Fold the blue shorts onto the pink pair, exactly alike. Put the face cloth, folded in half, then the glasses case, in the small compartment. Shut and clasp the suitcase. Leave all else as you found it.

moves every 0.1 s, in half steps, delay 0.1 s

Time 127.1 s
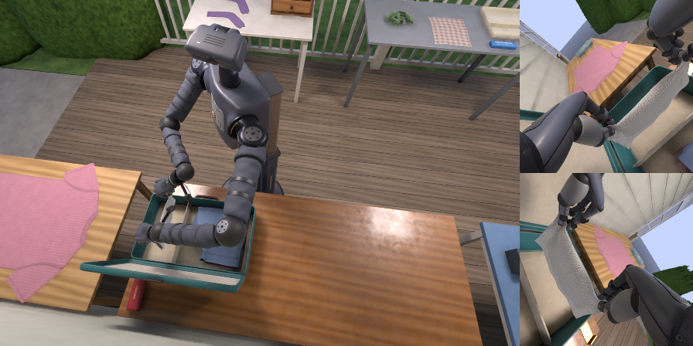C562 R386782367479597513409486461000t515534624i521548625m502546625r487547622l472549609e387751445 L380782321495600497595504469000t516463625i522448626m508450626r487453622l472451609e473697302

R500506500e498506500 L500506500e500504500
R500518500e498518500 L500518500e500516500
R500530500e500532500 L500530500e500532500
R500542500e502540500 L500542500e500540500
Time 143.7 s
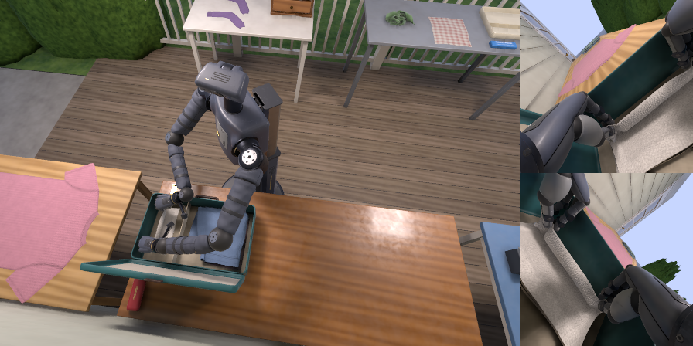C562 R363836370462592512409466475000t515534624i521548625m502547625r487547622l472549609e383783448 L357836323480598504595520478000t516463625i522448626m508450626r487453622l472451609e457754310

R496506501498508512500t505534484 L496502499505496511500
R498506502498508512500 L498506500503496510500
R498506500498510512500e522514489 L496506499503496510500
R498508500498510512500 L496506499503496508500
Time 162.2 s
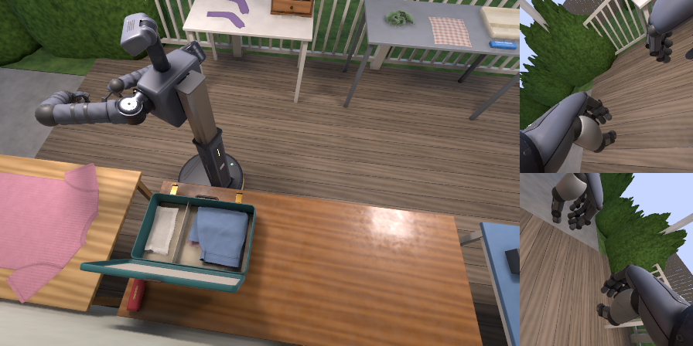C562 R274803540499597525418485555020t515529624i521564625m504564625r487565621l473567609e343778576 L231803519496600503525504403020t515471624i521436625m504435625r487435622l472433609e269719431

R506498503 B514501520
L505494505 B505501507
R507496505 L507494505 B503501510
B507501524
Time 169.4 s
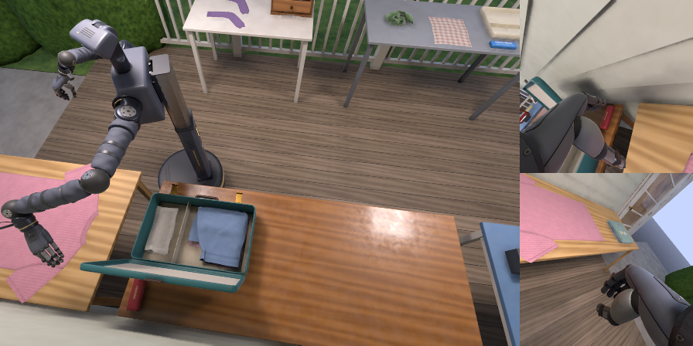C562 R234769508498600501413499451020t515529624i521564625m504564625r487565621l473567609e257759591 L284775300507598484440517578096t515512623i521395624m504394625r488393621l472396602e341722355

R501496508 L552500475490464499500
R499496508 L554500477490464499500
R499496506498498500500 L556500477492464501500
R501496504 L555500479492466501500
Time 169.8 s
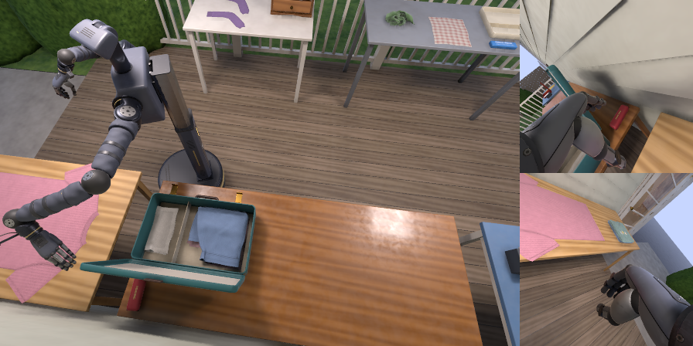C562 R234768510499600501413500450020t515529624i521564625m504564625r487565621l473567609e258759593 L296775294513597480422522558096t515512623i521395624m504394625r488393621l472396602e341723355

R501498504 L551500483492468499500
L544500486494470499500
R500500502500500498500 L536500489496476499500
L527500492496484499500
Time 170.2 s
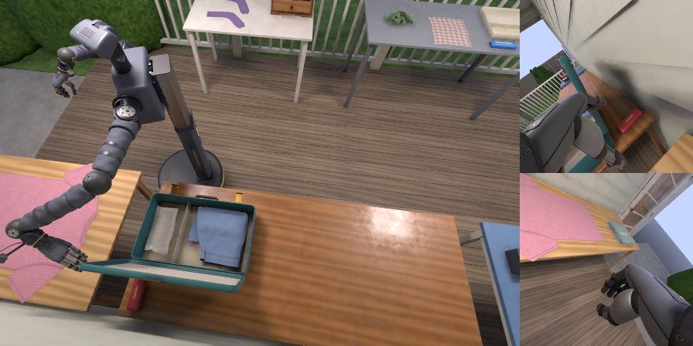C562 R234767511499600500414499449020t515529624i521564625m504564625r487565621l473567609e259758594 L307775290517596479410524536096t515512623i521395624m504394625r488393621l472396602e341724355

L515500496496492499500
hold
hold
hold
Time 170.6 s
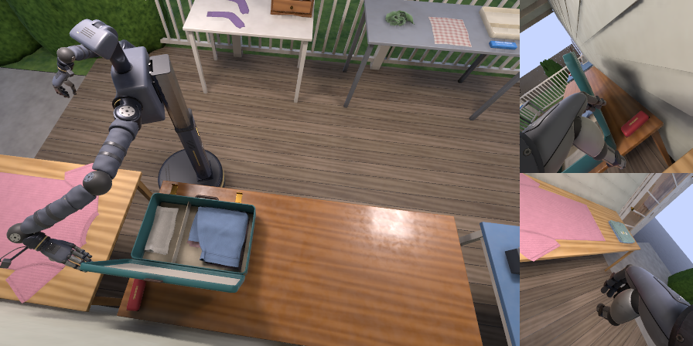C562 R234767511500600500414500449020t515529624i521564625m504564625r487565621l473567609e259758594 L311775288519596478407525528096t515512623i521395624m504394625r488393621l472396602e341724355

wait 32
R500502500 L502502500
R500510500e501508504 L502510500e498504500
R500524500e501522504 L500524500e498518502
R500538502e501536504 L498536500e498532500
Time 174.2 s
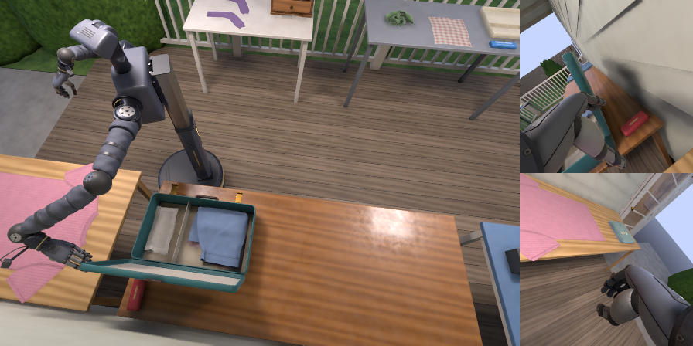C562 R234768511500600500414500449020t515529624i521564625m504564625r487565621l473567609e259759594 L311776289519596478407525528096t515512623i521395624m504394625r488393621l472396602e341725355

R500548500e503544505 L498548500e498542500
R500548500e504544503 L500548500e498542500
R500542500e502542502 L502542500e500540500
R500538500e500540500 L500538502e500540500
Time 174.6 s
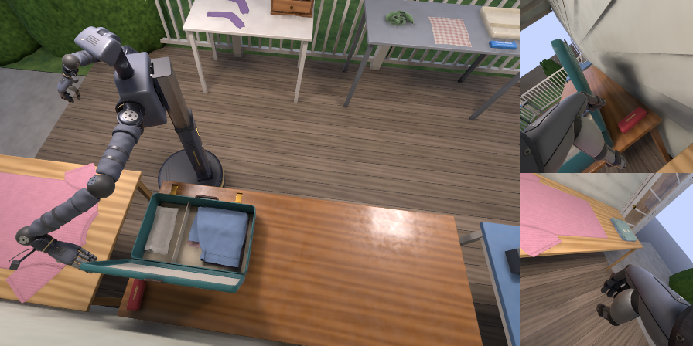C562 R234778511500600500414500449020t515529624i521564625m504564625r487565621l473567609e260767595 L311785288519596478407525528096t515512623i521395624m504394625r488393621l472396602e341733355

R500536500e500538500 L500534502e500538500
R500534500e500536500 L500534500e500536500
R500532500e500534500 L500532500e500534500
R500530500e500532500 L500532500e500534500
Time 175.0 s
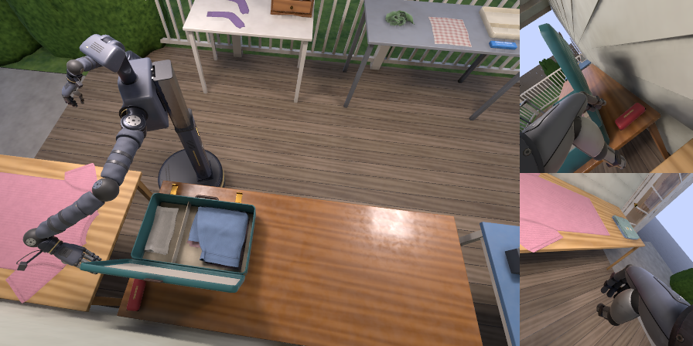C562 R234786511500600500414500449020t515529624i521564625m504564625r487565621l473567609e260776595 L311793289519596478407525528096t515512623i521395624m504394625r488393621l472396602e341741355

R500530500e500532502 L500530500e498532500
R500532500e500532502 L502532500e500532500
R500534500e500534502 L500532500e500532500
R500534500e500534502 L500534500e500534500
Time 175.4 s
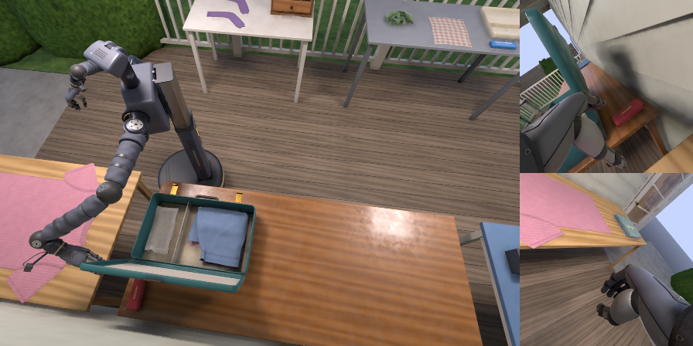C562 R234793511500600500414500449020t515529624i521564625m504564625r487565621l473567609e260783595 L311800288519596478407525528096t515512623i521395624m504394625r488393621l472396602e341748355

R500530500e498534500 L500532500e500534500
R500522500e494530497 L500522500e500532500
R500510500e494520497 L500510500e500520502
hold
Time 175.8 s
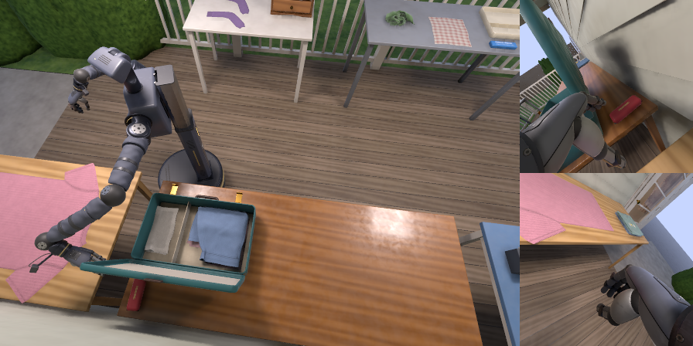C562 R234799511500600500414500449020t515529624i521564625m504564625r487565621l473567609e259790595 L311807288519596478407525528096t515512623i521395624m504394625r488393621l472396602e341755355

hold
R502502502500498500500 L502500502
hold
hold
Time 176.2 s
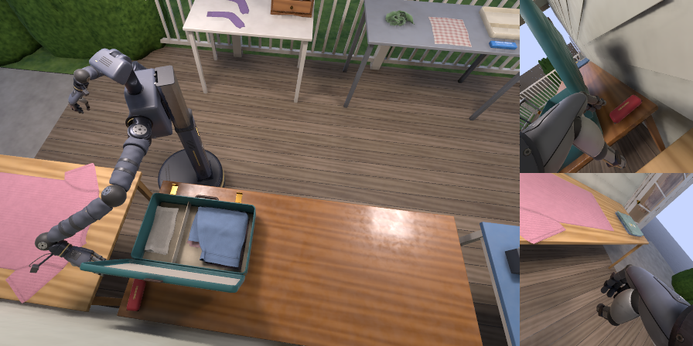C562 R234800511500600500414500449020t515529624i521564625m504564625r487565621l473567609e259790594 L311807289519596478407525528096t515512623i521395624m504394625r488393621l472396602e341756355

hold
hold
R500500500
L500500500
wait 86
L503510494500498500500t500496502i500502501m500502500r500503500l500501501
L504522486498496502500t500494502i500505501m500505500r500506500l500503502
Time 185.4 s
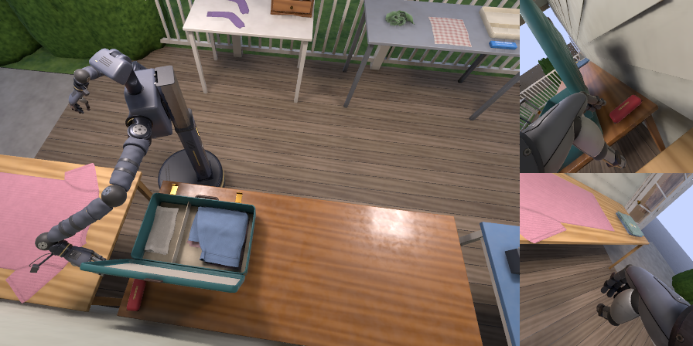C562 R234800511500600500414500448020t515529624i521564625m504564625r487565621l473567609e259790595 L311807289519596478407525528096t515512623i521395624m504394625r488393621l472396602e341756355

L509534479496494501500r500506500
L514540474496494501500i500504501m500505500
L518544472496492501500t500496501m501500500l500502501
L520544470494492501500t500489502i500506501m500502500
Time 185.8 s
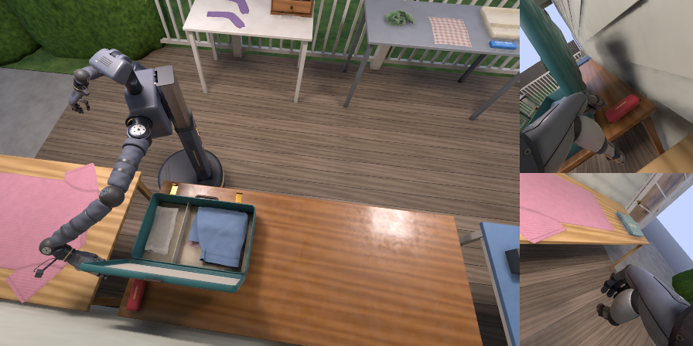C562 R234800511500600500414500448020t515529624i521564625m504564625r487565621l473567609e259790595 L313814284519595477406525524092t515506625i521400625m504399625r488399621l472399604e338758355

R500500500 L524544471494492501500t500499500i500501500m500501500
L528540474494492501500t500493501i500503501m500504500
L532536476494492501500t500506498i500497499m499500500
L533534478494492501500t500498500i500502500m500501500
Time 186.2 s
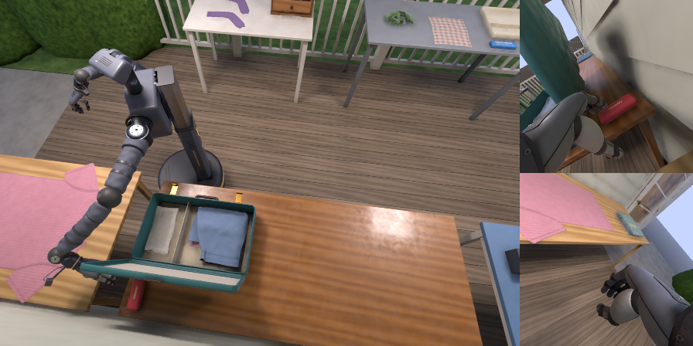C562 R234800511500600500414500448020t515529624i521564625m504564625r487565621l473567609e259790595 L318823278520594474405525517084t515501626i521403626m504401625r488400621l472400605e332763356

L537530481495494503500t500506499i500498499m500499500
L543526480497494504500t500504499i500498499
L551524481497494504500
L553524483495496503500
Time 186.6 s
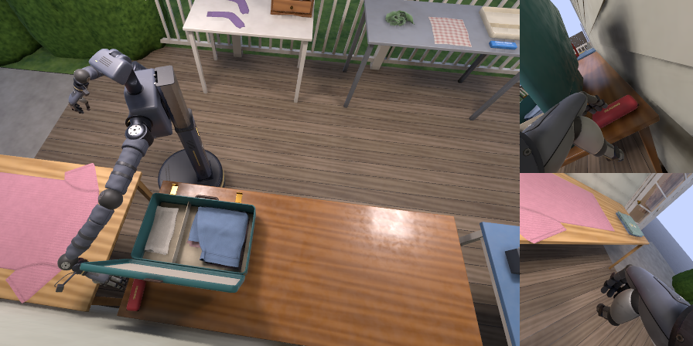C562 R234800511500600500414500448020t515529624i521564625m504564625r487565621l473567609e259790594 L326830273520594472403524511088t515504625i521402626m504401625r488400621l472400605e331768356

L555520483495496503500
L556518487497496504500
L558518490497498506500
L556518489497498508500
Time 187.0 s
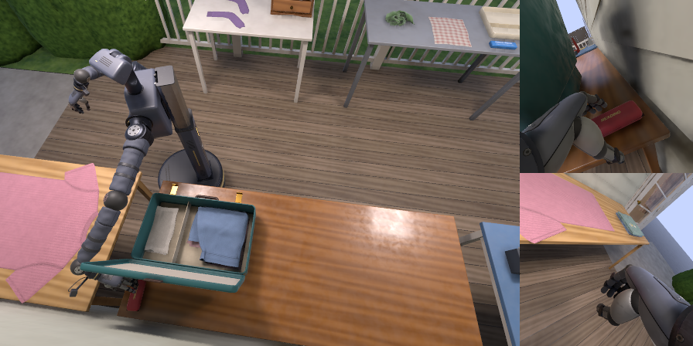C562 R234800511500600500414500448020t515529624i521564625m504564625r487565621l473567609e259790594 L338835270518594470403521507090t515506624i521401625m504401625r488400621l472400605e337771356

L544522492499498508500
L525528495499500508500
L512532498499500506500
L506528499
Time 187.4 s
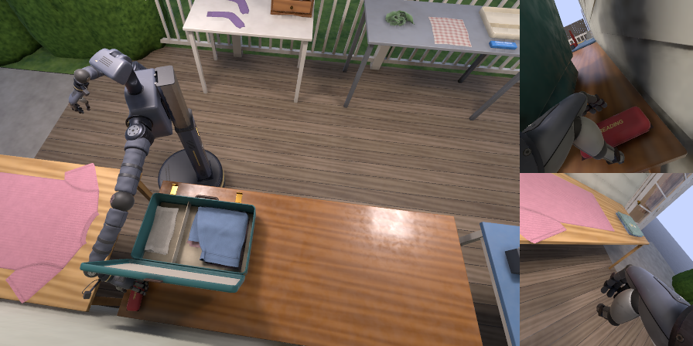C562 R234800511500600500414500448020t515529624i521564625m504564625r487565621l473567609e259790594 L347840268513594469401516506090t515506624i521401625m504401625r488400621l472400605e343771355

L500518500
hold
L500500502500500502500
hold
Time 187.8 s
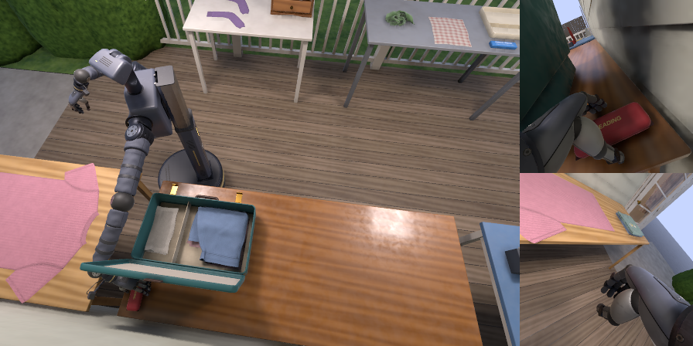C562 R234800511500600500414500448020t515529624i521564625m504564625r487565621l473567609e259790594 L348845268512594469401515506090t515506624i521401625m504401625r488400621l472400605e341774355

L500498500
Lt500495500i500505500m500504500r500505500
Lt500494500i500506500m500505500r500506500l500501501
Li500506500r500506500
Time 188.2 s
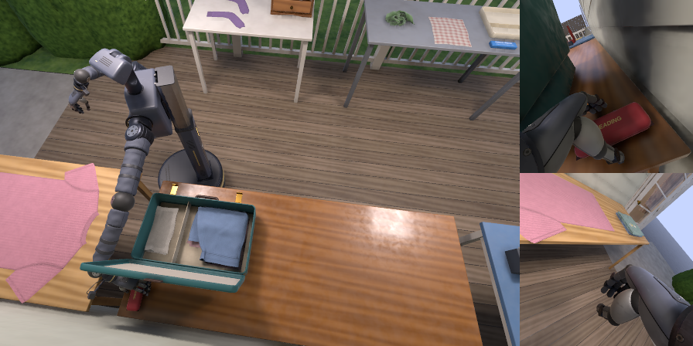C562 R234800511500600500414500448020t515529624i521564625m504564625r487565621l473567609e259790594 L348844268511594469401514506088t515505624i521402625m504401625r488401621l472400605e342773355

Lt500495500i500506500m500505500r500506500l500502501
Lt500495500i500506500m500505500r500506500l500504502
Lt500495500i500506500m500505500r500506500l500505502
Lt500495500i500506500m500505500r500506500
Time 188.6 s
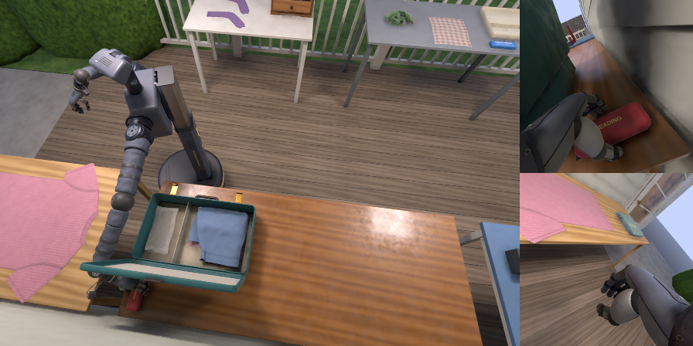C562 R234800511500600500414500448020t515529624i521564625m504564625r487565621l473567609e259790594 L348844268511594469401514506073t515498624i521411625m504408625r488409621l472403606e342773355

Lt500495500i500506500m500505500r499506500l500504501
Lt500495500i500506500m500505500r499506500l500507501
Lt500495500i500505500m500505500r500505500l500509501
Lt500495500i500505500m500505500r500505500l500508501
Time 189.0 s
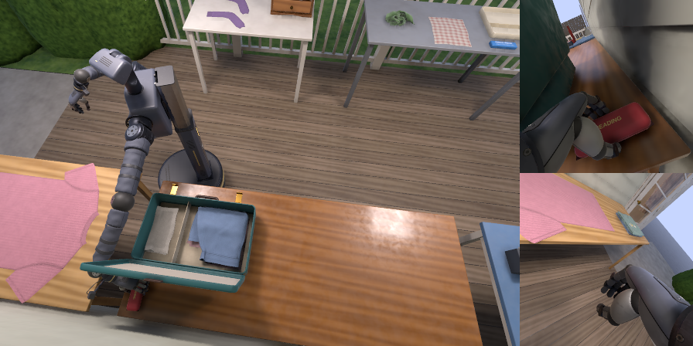C562 R234800511500600500414500448020t515529624i521564625m504564625r487565621l473567609e259790594 L348844268511594469401514506061t515492624i521418625m504414625r487416621l472410608e342773355

Lt500501500i500500501m500505500r500505500l500506500
Lt500501500m500505500r500505500l500506500
Lm500505500r500499500l500505500
Li500500499m500505500l500506500
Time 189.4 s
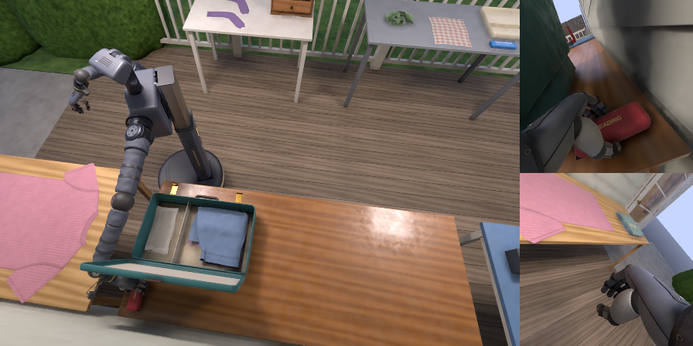C562 R234800511500600500414500448020t515529624i521564625m504564625r487565621l473567609e259790594 L348844268511594469401514506058t515492624i521419626m504420625r487421621l473420609e342773355

Lt500498500m500500499r500500501l500502500
Lt500489500i500504499m500501499r500501500
Lt500480498i500508499m500503499r500502500
Lt500476497i500511499m500506499r500503499
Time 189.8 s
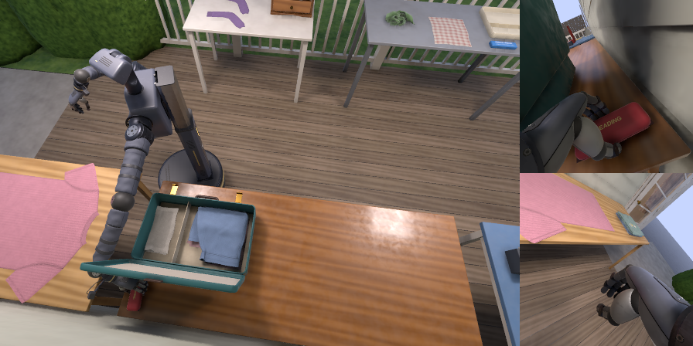C562 R234800511500600500414500448020t515529624i521564625m504564625r487565621l473567609e259790594 L348844268511594469401514506056t516492624i521420625m504422625r487421622l472423609e342773355

Lm500507499l501502500
Lt500477497i500513499m500509499
Ll501503500
Lt499477497
L498498500
L494490503500500498500
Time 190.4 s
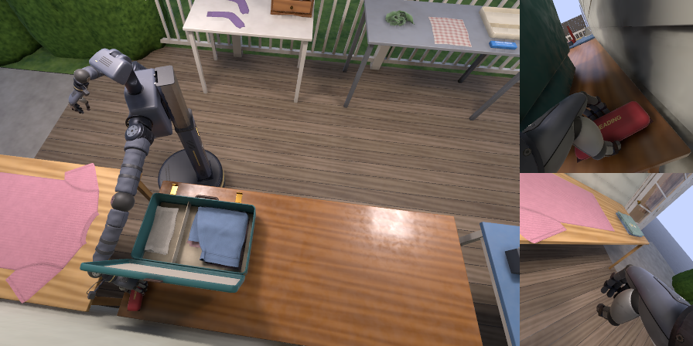C562 R234800511500600500414500448020t515529624i521564625m504564625r487565621l473567609e259790594 L348844268511594469401514506053t516490624i521421625m504422626r487422621l472423609e342773355

L485480504
L473474506500502498500
L462474509
L452480512500504498500
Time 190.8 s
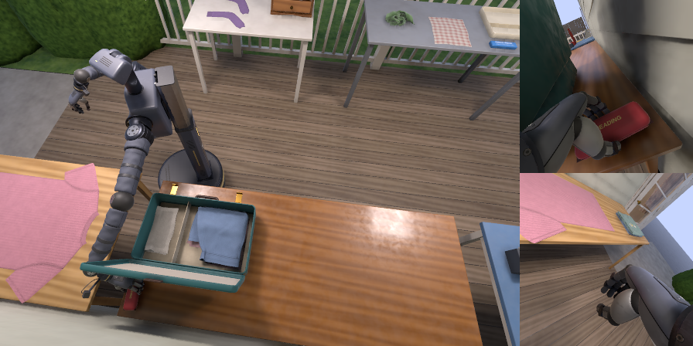C562 R234800511500600500414500448020t515529624i521564625m504564625r487565621l473567609e259790594 L343840269512594469401515507053t516490624i521421625m504422626r487422621l472423609e342771355

L444484513500504498500
L440486514502504500500
L437488516502506500500
L443486518500508500500
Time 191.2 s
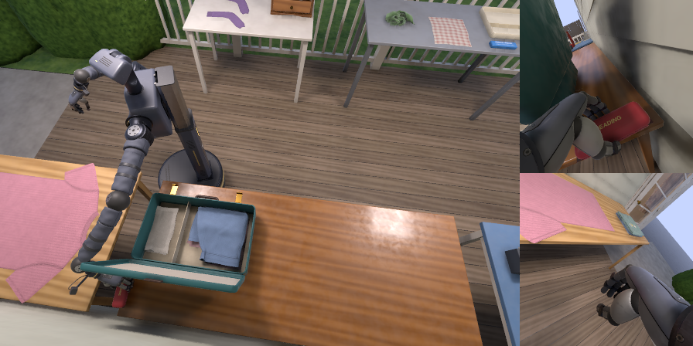C562 R234800511500600500414500448020t515529624i521564625m504564625r487565621l473567609e259790594 L331837271512595470402515510053t516490624i521421625m504422626r487422621l472423609e339770355

L448484523500508500500e500482500
L456484528502508502500e510480497
L461486531502508502500e518480498
L472490528502506502500t498476496
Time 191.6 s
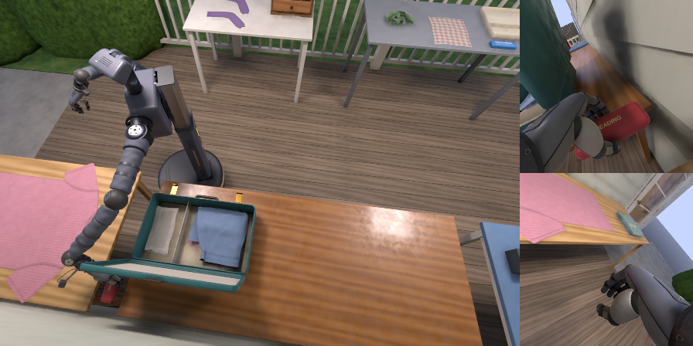C562 R234800511500600500414500448020t515529624i521564625m504564625r487565621l473567609e259790594 L320834277509595469402515516053t516490624i521421625m504422626r487422621l472423609e338767355

L481492522502504502500
L488496513
L495498503500502500500
hold
